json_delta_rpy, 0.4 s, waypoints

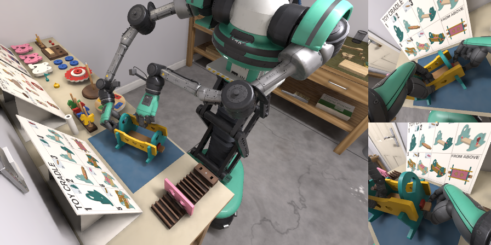R 454 -256 45, -23 67 -70, 94 33 0, 11, tips 16 29 124, 16 65 125, 7 45 62, -10 43 56, -22 42 51. L 381 -173 117, -7 -5 -100, -92 -39 8, 4, tips 15 -37 124, 24 -56 126, 7 -57 125, -10 -43 56, -22 -42 51. Base. Camera 721 341 747, -52 -46 -72, -71 71 6

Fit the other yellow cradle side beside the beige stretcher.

{"right": {"position": {"x": 0.1, "y": 0.0, "z": 0.0}, "rotation": {"roll": -0.4, "pitch": -0.3, "yaw": -0.5}, "grip": 0.00, "thumb": {"thumb_x": 1.6, "thumb_y": 11.0, "thumb_z": -3.3}, "index": {"index_x": 1.0, "index_y": -9.8, "index_z": -2.5}, "middle": {"middle_x": 0.0, "middle_y": 0.0, "middle_z": -0.1}, "ring": {"ring_x": -0.3, "ring_y": -0.6, "ring_z": 0.1}, "little": {"little_x": 0.6, "little_y": -0.4, "little_z": 0.1}}, "left": {"position": {"x": 0.0, "y": 0.0, "z": -8.0}, "rotation": {"roll": 2.0, "pitch": -6.1, "yaw": -0.1}, "grip": 0.00, "thumb": {"thumb_x": 2.5, "thumb_y": -12.1, "thumb_z": -4.0}, "index": {"index_x": -1.7, "index_y": 7.0, "index_z": -2.9}, "middle": {"middle_x": -0.5, "middle_y": 5.4, "middle_z": -2.6}, "ring": {"ring_x": -0.1, "ring_y": -0.2, "ring_z": -0.4}, "little": {"little_x": 0.4, "little_y": 0.0, "little_z": 0.2}}, "base": {"forward": 0.3, "left": -0.3, "turn_left": 0.1}}
